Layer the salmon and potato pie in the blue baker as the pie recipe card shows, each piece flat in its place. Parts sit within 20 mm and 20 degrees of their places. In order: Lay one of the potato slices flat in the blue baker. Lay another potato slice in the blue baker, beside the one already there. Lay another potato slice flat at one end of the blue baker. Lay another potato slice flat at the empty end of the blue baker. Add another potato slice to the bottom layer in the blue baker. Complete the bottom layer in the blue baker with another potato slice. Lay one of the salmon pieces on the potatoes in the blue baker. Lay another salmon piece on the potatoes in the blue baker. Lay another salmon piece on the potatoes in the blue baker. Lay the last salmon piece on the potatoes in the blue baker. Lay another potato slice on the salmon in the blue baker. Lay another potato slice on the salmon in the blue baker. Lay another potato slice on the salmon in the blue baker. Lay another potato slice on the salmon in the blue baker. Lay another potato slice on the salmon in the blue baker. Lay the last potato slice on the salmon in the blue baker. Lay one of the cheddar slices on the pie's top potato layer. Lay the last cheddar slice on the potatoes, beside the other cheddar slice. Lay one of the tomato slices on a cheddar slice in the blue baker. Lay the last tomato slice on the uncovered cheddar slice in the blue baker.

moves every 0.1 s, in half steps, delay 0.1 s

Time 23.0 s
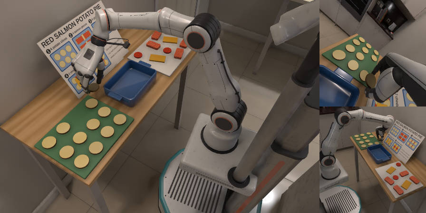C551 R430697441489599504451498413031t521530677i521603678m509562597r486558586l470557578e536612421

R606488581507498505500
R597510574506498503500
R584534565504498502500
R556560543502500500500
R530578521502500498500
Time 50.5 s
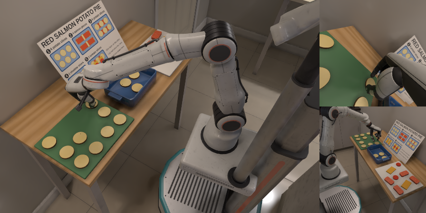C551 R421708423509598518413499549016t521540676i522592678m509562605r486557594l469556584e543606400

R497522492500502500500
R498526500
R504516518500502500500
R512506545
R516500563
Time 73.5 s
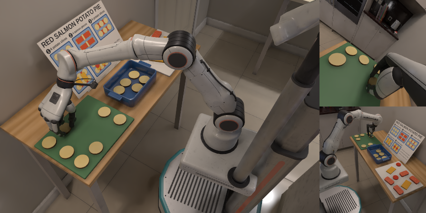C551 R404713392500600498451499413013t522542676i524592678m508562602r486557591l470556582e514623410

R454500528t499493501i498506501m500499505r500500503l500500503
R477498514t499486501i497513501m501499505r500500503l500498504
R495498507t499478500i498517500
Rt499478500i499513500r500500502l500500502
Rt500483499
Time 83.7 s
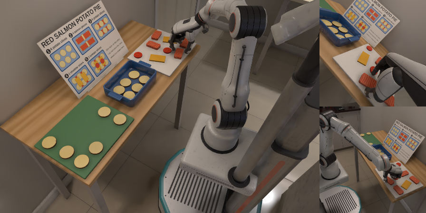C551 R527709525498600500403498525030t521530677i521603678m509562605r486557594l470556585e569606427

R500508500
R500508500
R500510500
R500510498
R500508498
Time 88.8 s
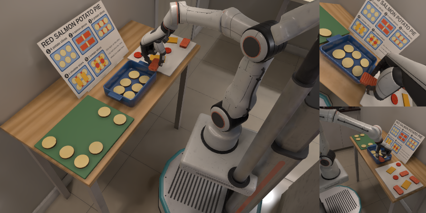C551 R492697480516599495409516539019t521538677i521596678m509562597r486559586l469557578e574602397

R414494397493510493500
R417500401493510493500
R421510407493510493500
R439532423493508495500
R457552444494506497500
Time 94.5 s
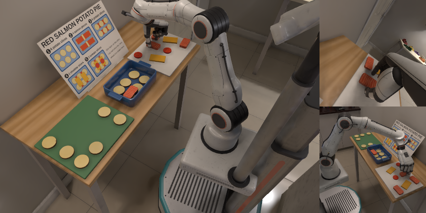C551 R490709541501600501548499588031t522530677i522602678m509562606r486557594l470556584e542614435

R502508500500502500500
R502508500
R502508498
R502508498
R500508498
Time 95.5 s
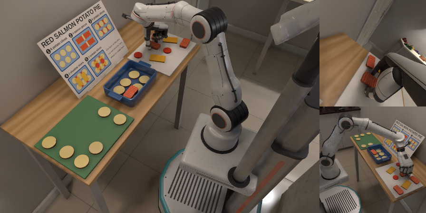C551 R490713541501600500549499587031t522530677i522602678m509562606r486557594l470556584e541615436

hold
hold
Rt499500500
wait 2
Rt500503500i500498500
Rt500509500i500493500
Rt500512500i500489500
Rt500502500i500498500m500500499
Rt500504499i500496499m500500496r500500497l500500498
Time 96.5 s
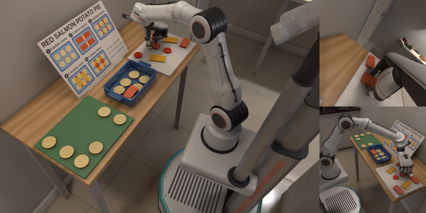C551 R490713541501600501549499587022t521536677i522597678m509562606r486557594l470556584e541615436

Rt500506499i500494499m500499495r500500496l500500496
R502498500m500500495r500500496
R502490500m500500496r500501496l501501497
R502482498m500500497r500501497l501501497
R502464498m500500497r500501497
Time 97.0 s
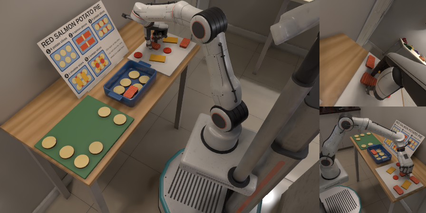C551 R490712541501600501549499587020t521538677i521596678m509562600r486557589l470556580e541615436

R502448498i501495499
R502444500t501506499
R502454498
R500472500
hold
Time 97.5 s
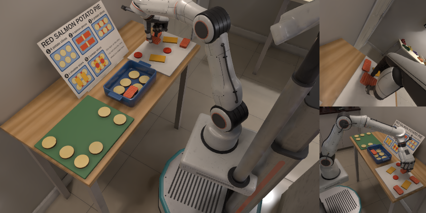C551 R490701541501600501549499587019t521538677i522596678m510562597r486558586l470557578e543613433

hold
R502498498
R502496496
R499496486500492502500
R497494470498482502500
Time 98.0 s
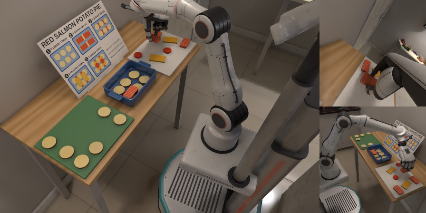C551 R490700541501600501549499587019t521538677i522596678m510562597r486558586l470557578e543613433

R493492448496468502500
R490488429492454503500
R488486415490446503500t500505499
R488486411488444503500
R486488409488442503500
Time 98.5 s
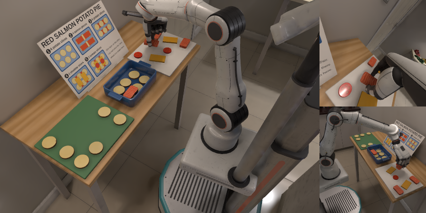C551 R487698526500600496518504598019t521538677i522596678m510562597r486558586l470557578e553606421

R486488413488442501500
R484486411488442501500
R484486411488442499500
R484488409488442497500
R482488409486442497500
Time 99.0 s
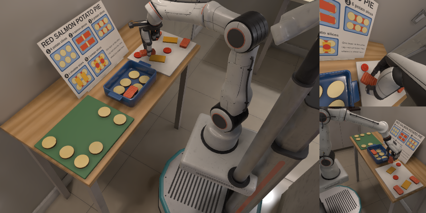C551 R483696502506599488464513592019t521539677i522595678m510562597r486558586l470557578e565602408

R482490411488442495500
R482492411488444495500
R482506413490446495500
R483520421490450495500
R489546441491464495500
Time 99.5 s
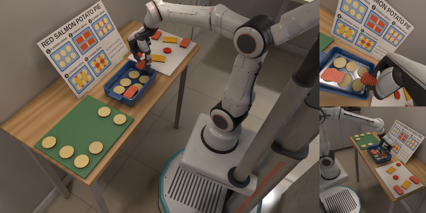C551 R479694478519597487423523560019t521539677i522595678m510562597r486558586l470557578e570602402

R495566464494478497500
R499562484
R499546494i500495499
R502524498498500502500t500503499i500497499m499500502r500500501l500500501
Rt500499499i500500499m499500503r500500503l500499502
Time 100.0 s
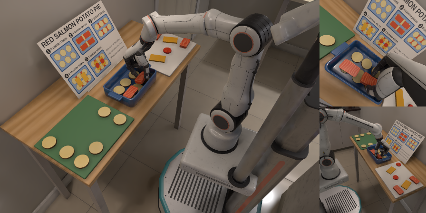C551 R478708469525596488414528543019t521539677i522595678m510562597r486558586l470557578e567602404

Rt500496500i500503500m499502505r499501505
Rt500496500i500503500m500501505r499501505l500500502
Rt500497500m500500503r500500503l500500502
Rm500500503r500499502l500500502
Rm500500502l501500502
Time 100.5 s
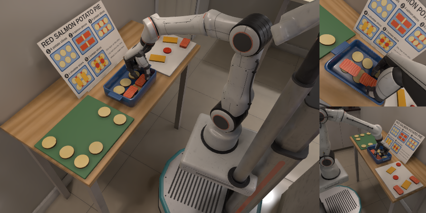C551 R478709469524596487414527543025t521534677i522599678m509563603r486558592l469556581e567602405

Rm500500502r500499501l501500502
R500500500m500499502l501500502
hold
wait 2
R502476500
R504452504t501497500i500503500
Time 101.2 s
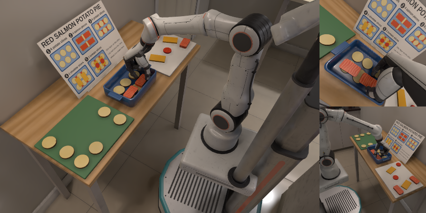C551 R478709469524596487414527543025t521534676i522600678m509562605r486557593l470556584e566602405

R518434524502500502500
R536436547502500504500t500497500
R557454575503498508500
R575486596503498508500
R582508607505498508500
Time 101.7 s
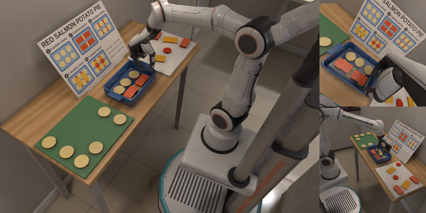C551 R485695478520597489413523543030t521531676i522602678m509562606r486557593l470556584e570602401

R584518609505498510500
R582520605505498510500
R584520605507500507500
R584520605507500507500
R580522603507498509500
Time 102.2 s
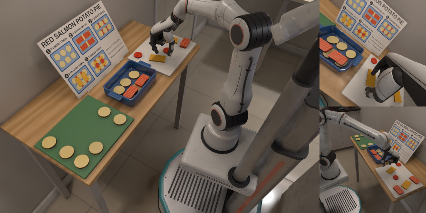C551 R506699508511599493410513542030t521531676i522602678m509562606r486557593l470556584e567602411

R582522605507498509500
R580520603507500507500
R579520601507500507500
R575520594507498507500
R557516571505498508500
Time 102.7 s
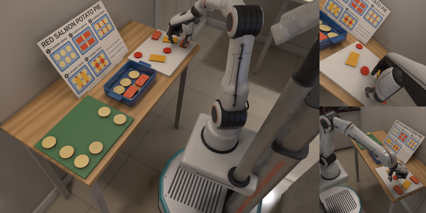C551 R527704537502600498409503541030t521531676i522602678m509562606r486557593l470556584e568607432

R537508549
R516502523
R505500506504502500500
hold
hold
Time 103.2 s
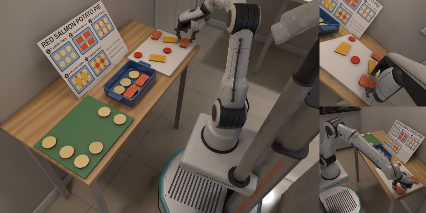C551 R536707549498600500409498540030t521531676i522602678m509562606r486557593l470556584e571612442

hold
hold
R498498496
hold
hold
hold
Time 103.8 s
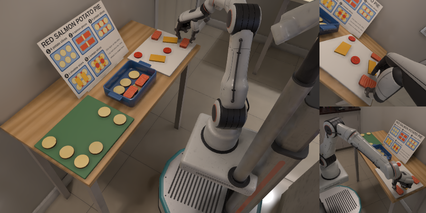C551 R535707548498600500409498541030t521531676i522602678m509562606r486557593l470556584e571612441

R500500498500498500500
R500504498
R502508500500498500500
R502508500500498500500
R502508500500498500500
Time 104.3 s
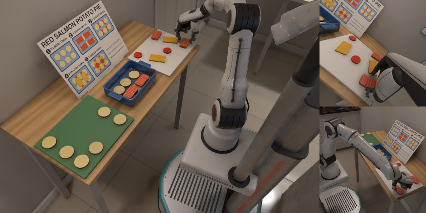C551 R536708549498600500408498539030t521531676i522602678m509562606r486557593l470556584e571612442

R502508500500496500500
R500510500
R500510498
R500508496
R500508498
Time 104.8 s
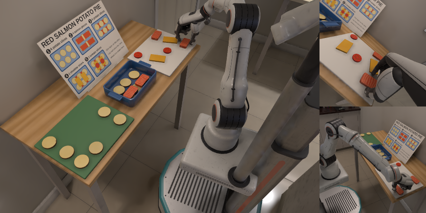C551 R536711549498600500407498538030t521531676i522602678m509562606r486557593l470556584e571613444

R500508498
R500508498
R500508498
R500498498
hold
hold
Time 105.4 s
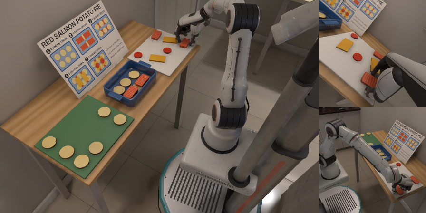C551 R536713549499600500407499538030t521531676i522603678m509562606r486557593l470556584e571613445

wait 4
Rt500503500i499497500
Rt500509500i499491500
Rt500504500i500495500
Rt500504499i500496499m500500498r500500498l500500499
Rt500504499i500496499m500500496r500500496l500500497
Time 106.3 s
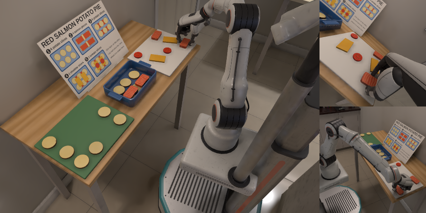C551 R536713549498600500407498538023t521535677i521598678m509562605r486557593l470556584e571613445

Ri500496499m500499495r500500496l501500496
R500496498m500500495r500500496
R500490498m500500496r500501497l501501497
R500480498m500501497r500501497l500501498
R500462498r500502498
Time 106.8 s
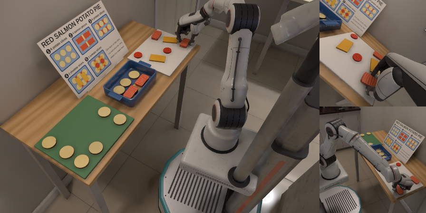C551 R536712549498600500407498538021t521536676i521596678m509562598r486557588l470557579e571613444

R500448498
R500446498m500500499
R500456498
R500474498
hold
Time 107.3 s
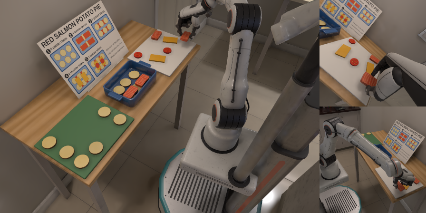C551 R536700549498600501407498538021t521536676i521596678m509562597r486559586l470557578e571611441

hold
hold
hold
R486496481500500502500
R468494461498500504500
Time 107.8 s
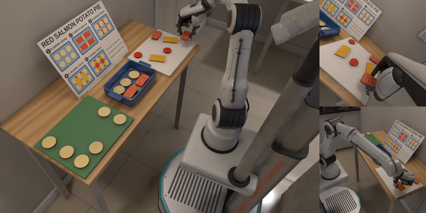C551 R536700549498600500407498538021t521536676i521596678m509562597r486559586l470557578e571611441

R444490435499502506500
R426490416499502508500
R417490401499502510500
R414490397497502512500
R414488397497502512500
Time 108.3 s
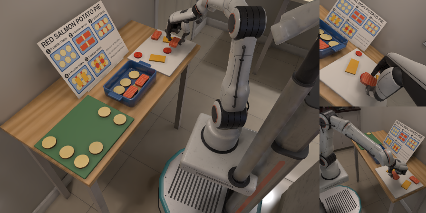C551 R518698528491600499408492539021t521537676i521596678m509562597r486559586l470557578e569605426

R415490399497502512500
R415490399497502512500
R415490401497502512500
R415490399497502512500
R412490397497502512500
